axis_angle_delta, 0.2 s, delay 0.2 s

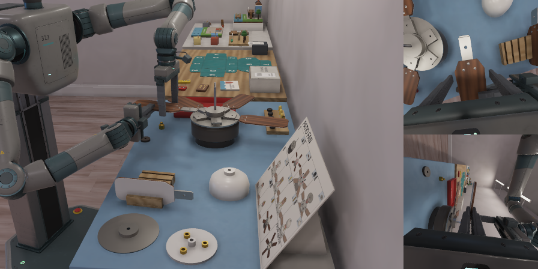R 473 52 210, -3 100 0, 0 0 100, 5. L 534 80 211, -1 0 -100, 3 -100 0, 110. Base. Camera 1147 -1209 771, -32 85 -43, 94 35 -1

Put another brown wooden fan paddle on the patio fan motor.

right position: 0.0 0.0 0.0; rotation: 0.70 -0.71 0.05 0.1; gripper: 0.0
left position: 0.0 0.0 -0.1; rotation: -0.82 -0.57 0.01 0.1; gripper: 7.0
base: 0.0 0.0 0.0
